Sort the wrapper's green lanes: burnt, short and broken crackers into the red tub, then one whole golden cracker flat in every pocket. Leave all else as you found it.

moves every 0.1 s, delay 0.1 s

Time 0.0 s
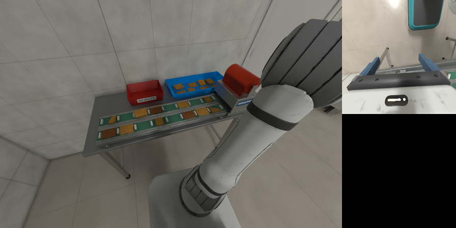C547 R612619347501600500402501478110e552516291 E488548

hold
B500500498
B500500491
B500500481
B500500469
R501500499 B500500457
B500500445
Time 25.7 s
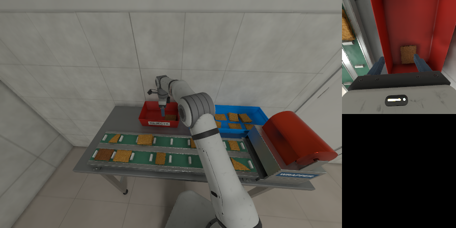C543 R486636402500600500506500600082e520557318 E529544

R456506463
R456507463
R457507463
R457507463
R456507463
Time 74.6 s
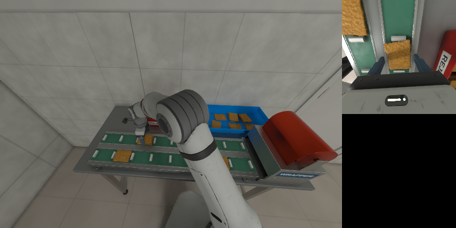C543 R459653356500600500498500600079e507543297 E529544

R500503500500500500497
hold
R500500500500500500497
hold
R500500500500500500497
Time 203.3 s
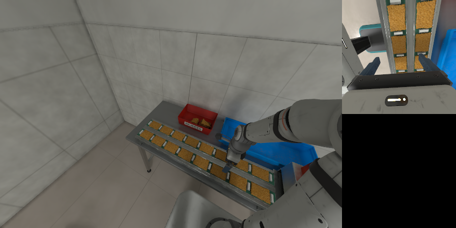C543 R576647318500600500549500587110e559516263 E529544

hold
hold
hold
hold
hold
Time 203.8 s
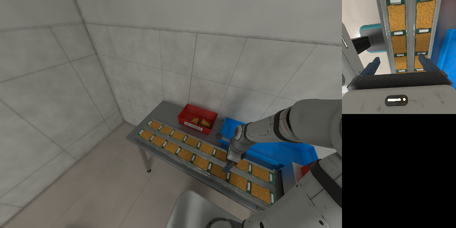C543 R576648318500600500549500587110e559516263 E529544

hold
hold
hold
hold
hold
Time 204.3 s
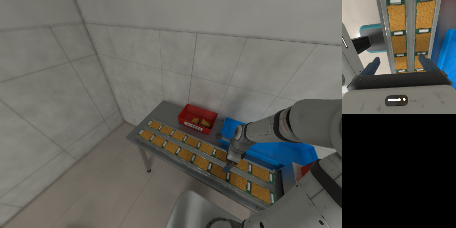C543 R576648318500600500549500587110e559516263 E529544

done
